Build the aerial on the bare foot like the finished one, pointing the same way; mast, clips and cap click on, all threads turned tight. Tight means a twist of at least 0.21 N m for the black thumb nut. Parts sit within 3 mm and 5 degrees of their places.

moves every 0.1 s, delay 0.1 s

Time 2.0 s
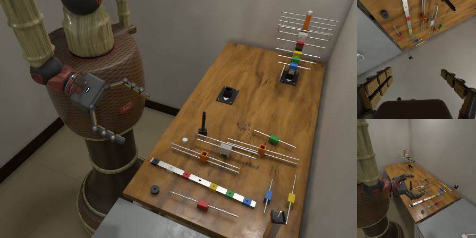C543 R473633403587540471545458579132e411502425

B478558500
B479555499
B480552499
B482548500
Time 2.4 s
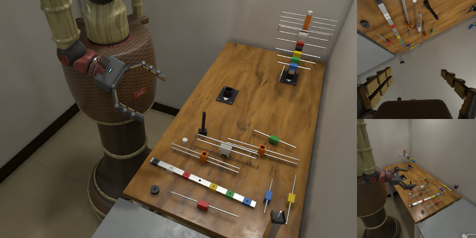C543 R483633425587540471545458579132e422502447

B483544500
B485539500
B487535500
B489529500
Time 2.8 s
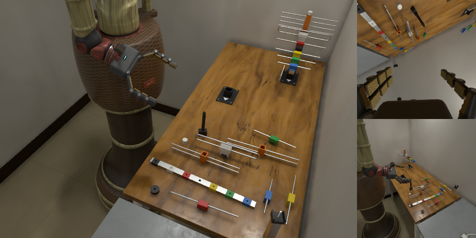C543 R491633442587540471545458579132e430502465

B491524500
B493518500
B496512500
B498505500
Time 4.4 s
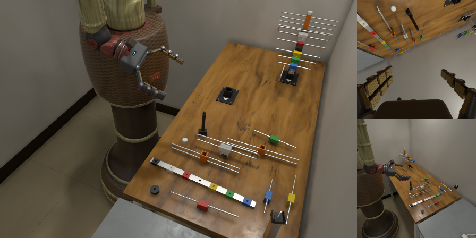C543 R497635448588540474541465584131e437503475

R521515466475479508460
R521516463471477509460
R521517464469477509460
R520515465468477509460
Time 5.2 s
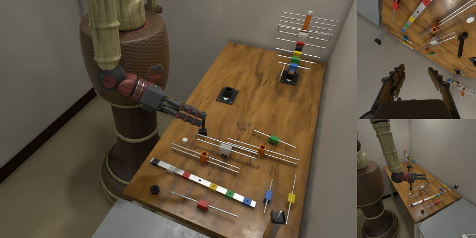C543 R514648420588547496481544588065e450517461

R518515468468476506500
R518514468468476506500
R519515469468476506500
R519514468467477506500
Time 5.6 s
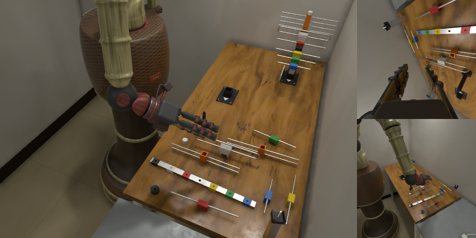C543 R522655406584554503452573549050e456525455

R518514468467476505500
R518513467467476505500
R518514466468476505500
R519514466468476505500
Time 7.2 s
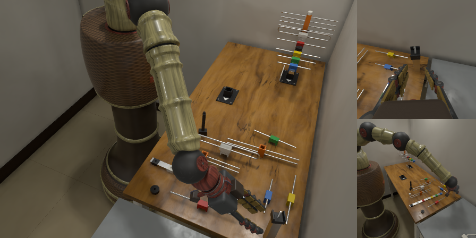C543 R553680352567574492487501401050e479570441

hold
hold
hold
hold
hold
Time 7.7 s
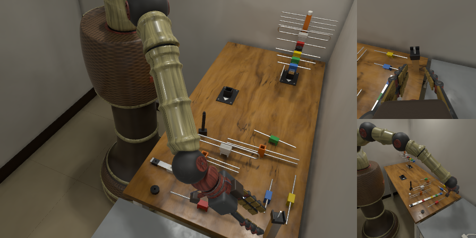C543 R553680352568573491487500401050e479571441

R500496503
hold
R500496503
hold
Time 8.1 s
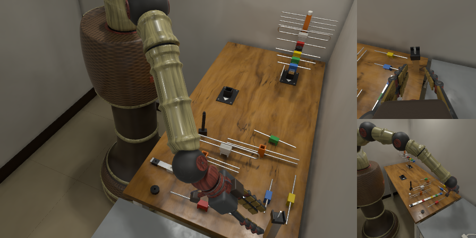C543 R553680352568573491487500401050e479570441

hold
R501498502
R505502501
R510507501
R516513500
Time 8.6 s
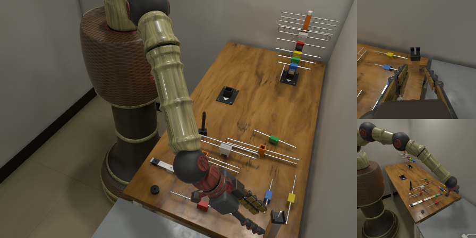C543 R555681352568573491487500401050e479571442

R519518500499501500500
R520519499
R518518500499501500491
R515514500
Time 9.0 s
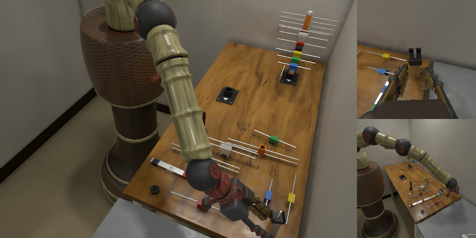C543 R562688351568573491487500401050e483580441

R511510500
R506505501500500499500
hold
hold
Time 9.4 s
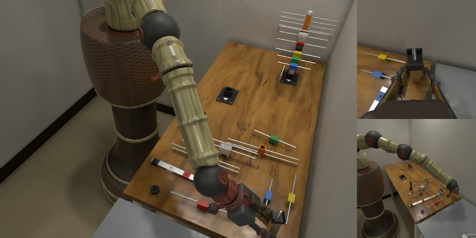C543 R566693350568573491487500401041e486588442

R499496502499500500471
hold
hold
hold
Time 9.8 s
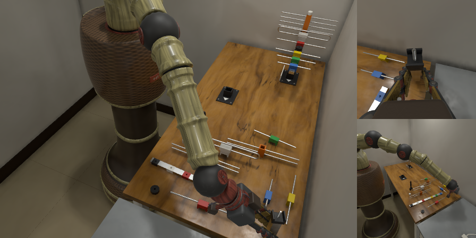C543 R566693350568573490487499401027e486588442

hold
hold
hold
hold
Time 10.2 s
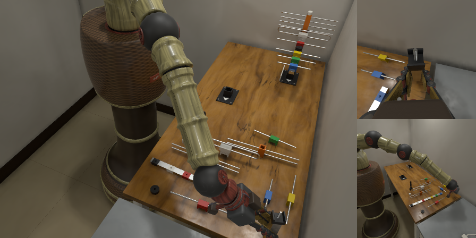C543 R566693350568573491487499401023e486588442

hold
hold
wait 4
R500489505
R500481509501501500500
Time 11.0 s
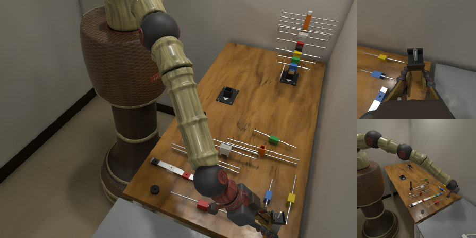C543 R566693350568573490487499401023e486588442

R499473521503503503500
R498474535506505506500
R499473547507507508500
R498475554508508510500
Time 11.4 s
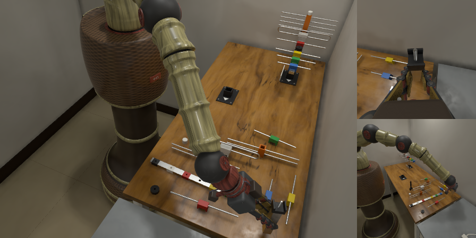C543 R566685357565575490482502402023e487572444

R498476560508510511500
R498478565507511511500
R498480570505512511500
R498484572503512511500
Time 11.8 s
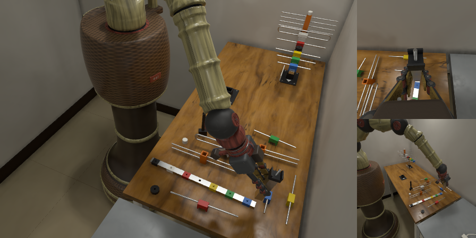C543 R565676379553584489468508406023e492546456

R498487573501511511500
R498491573499511510500
R498493573497510508500
R497496573495509506500
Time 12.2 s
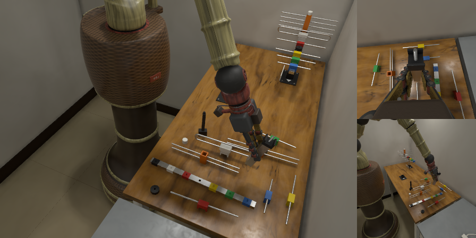C543 R564671404541590483454504411023e498526473

R497496570494508504500
R496497564494506502500
R496497559495504501500
R496498559495503499500
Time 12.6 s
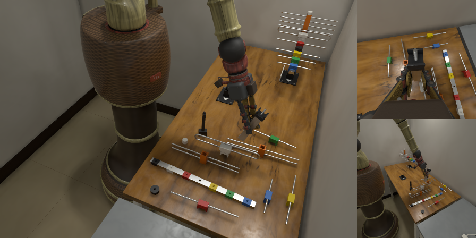C543 R563670435531590470443493418023e501518492

R497498560494502498500
R497497564493501496500
R497497568494500494500
R497498571495498492500e486504545
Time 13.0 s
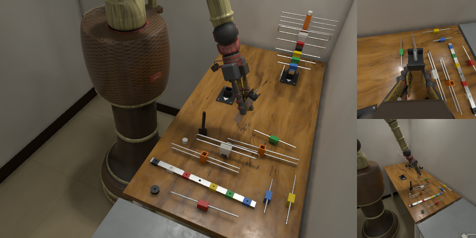C543 R562669459532587462440487421023e497517512

R497500571496495492500
R498502570498493491500
R499504570500492490500
R498506571501491490500
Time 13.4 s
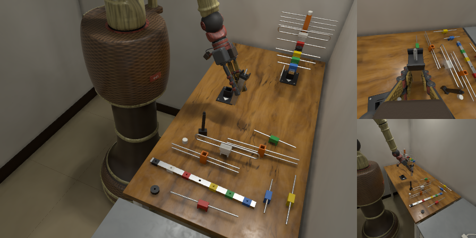C543 R561670487543580457442488420023e491519529

R498508571502490491500
R499511565503489492500
R500515556504489494500
R499517539503492496500
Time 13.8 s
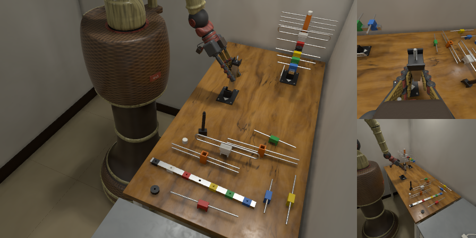C543 R560672512556575463449495414023e485524541

R499516521
R499511507
R500504501
R499499500
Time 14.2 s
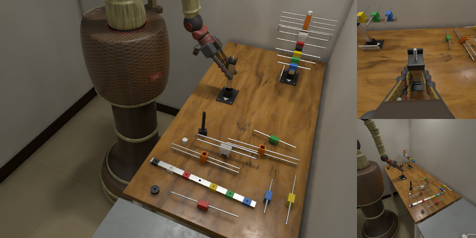C543 R560680526562573470457500410023e488529545

hold
hold
hold
hold
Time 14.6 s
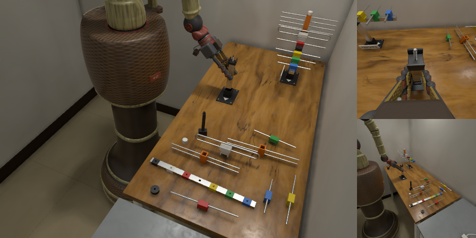C543 R559680526562573470457500410023e489529545

R499499498
R498499497
R498499498
hold
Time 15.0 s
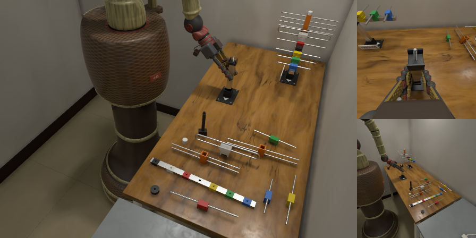C543 R560680525562573470457500410023e489529545

hold
R499499501e506501500
R499501501500501500500
R500503502
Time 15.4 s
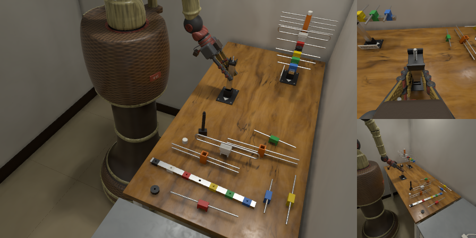C543 R560681525562573470457500410023e489530545

R499504502
R498504501
R498504500
R498504500
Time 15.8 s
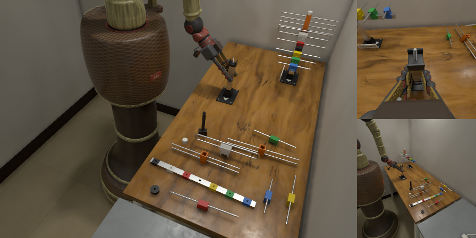C543 R560683526561573470456500410023e492531546

R499504500
R499504500
R499504500
R499504500
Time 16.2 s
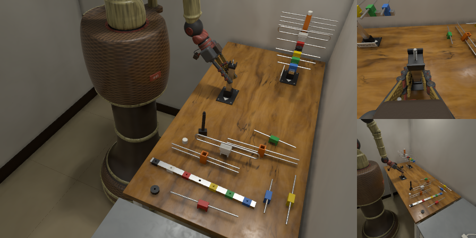C543 R560685526561573470456500410023e494533546

R498504500
R498504500
R499504500
R499504500
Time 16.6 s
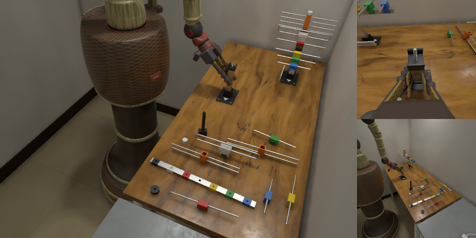C543 R560688526561573470456500410022e495535546

R498505500
R498504500
R499504500
R498504500
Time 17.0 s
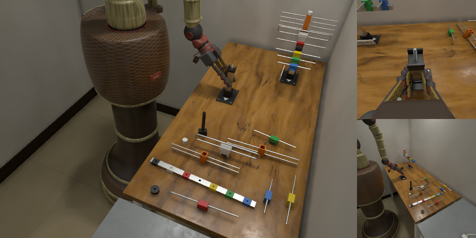C543 R560690526561573470456500410022e497537546

R497504500
R497504500500500501500
R496505500
R495507500
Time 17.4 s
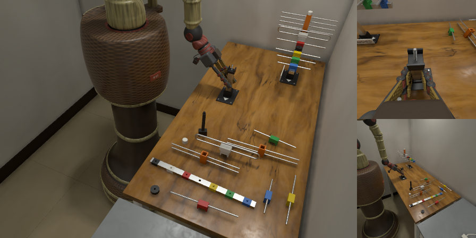C543 R560692526561573470456499410022e499539546

R493509499501500502500
R493511499
R492513499
R490516499501500504500
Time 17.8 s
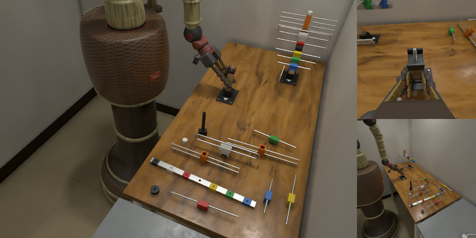C543 R560692526562573470456500410022e499539546

R490518499
R499499500500500500500
hold
hold
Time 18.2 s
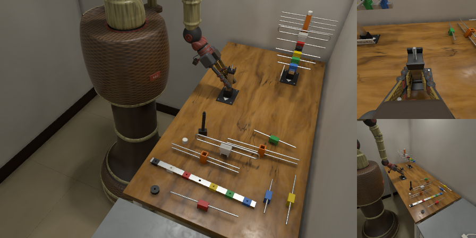C543 R560692526562572470456500410023e499540546

hold
hold
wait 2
R499497500
R499495500
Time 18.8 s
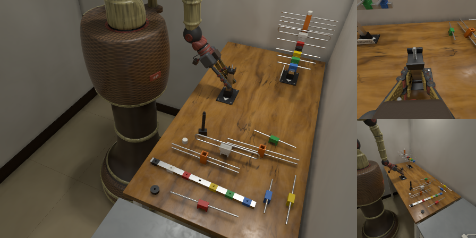C543 R560692526562572470456500410022e499539546

Re505498500
hold
hold
hold
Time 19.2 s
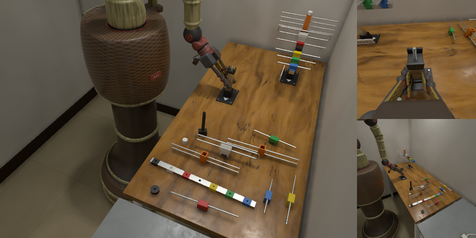C543 R560692526562572470456500410022e500539546

R498498500
hold
hold
hold
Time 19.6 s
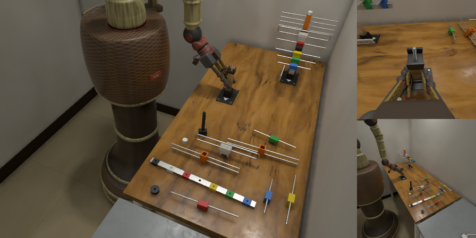C543 R560692526562572470456500410022e500539546

R499498500
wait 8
R499498500500500500519
hold
hold
hold
R498499500
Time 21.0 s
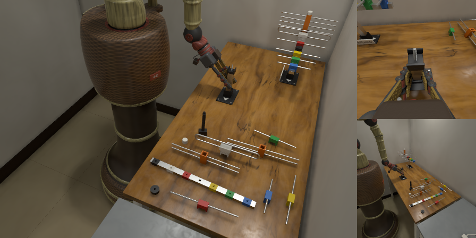C543 R560692526562572470456500410029e500539546

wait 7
R498498500
hold
hold
hold
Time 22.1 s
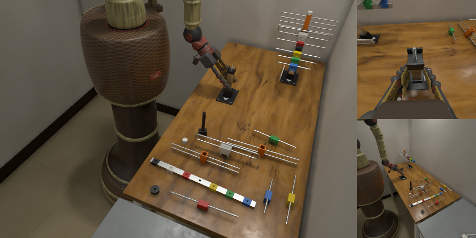C543 R560692526562572470456500410042e500539546

R497489501
R495478502
R493464503
R491456504
R490451504
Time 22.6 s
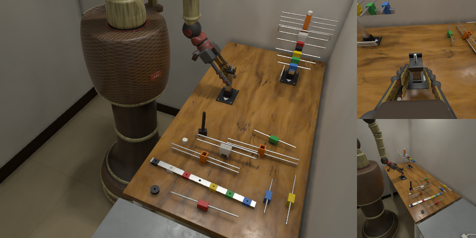C543 R558685527562572470457500410042e497532546

R489452504
R490456499
R491461492
R490473478
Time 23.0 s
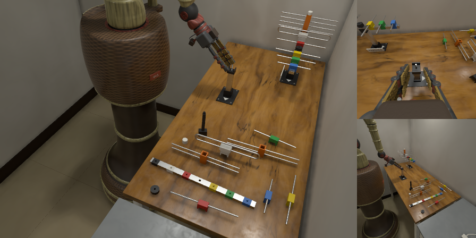C543 R555668528562572470457501410042e486515546

R489485464500501500506
R488494447500502501500
R487497436500504502500
R485498429501508505500
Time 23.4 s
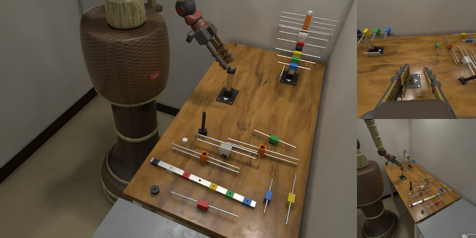C543 R551659515562573470456501410042e478509539

R484499427501512508500
R485498427502513510500
R485499427503512511500
R484498426504509511500
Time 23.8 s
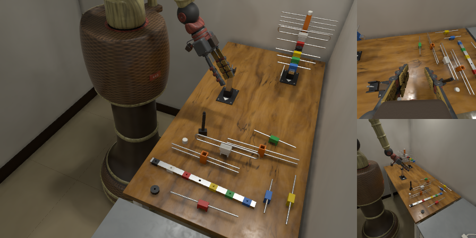C543 R545659486550579465445498416048e476508528

R484499426504507511500
R484499427505505511500
R484499427506503511500
R484499427506501510500
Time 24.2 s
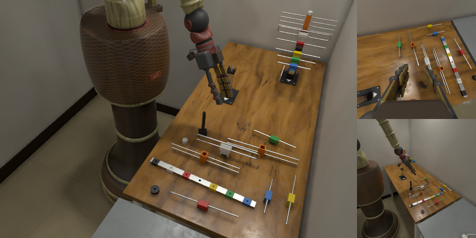C543 R541659460536587466439495421048e478508514

R484499426506500510500
R482501427506499510500
R483503428506498510500
R485511434506497509500
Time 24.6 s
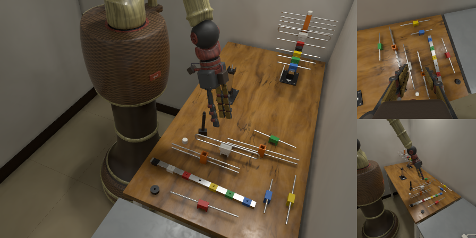C543 R535660428522594475439493421048e482510495

R487520440506497508500
R489536451507496508500
R492548462508495508500
R495556478509494508500
